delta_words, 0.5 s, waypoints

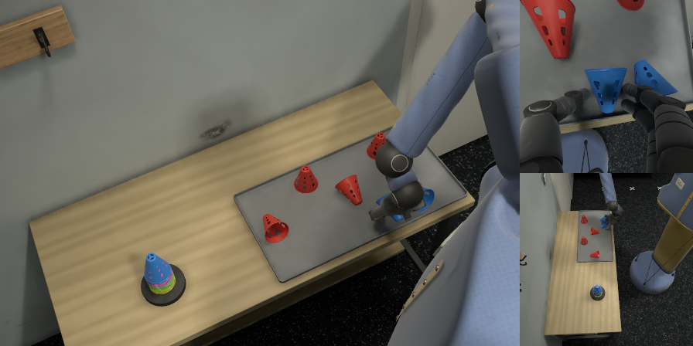R 268 1527 981, 2 91 41, 95 -15 27, 54, tips 0 -39 176, 15 37 178, -15 37 178. Base. Camera 1570, -6 80 59, 100 8 0

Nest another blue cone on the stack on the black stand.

R down 6 tipaway 0 close 1t500501500i500500500m500500500 B500500500
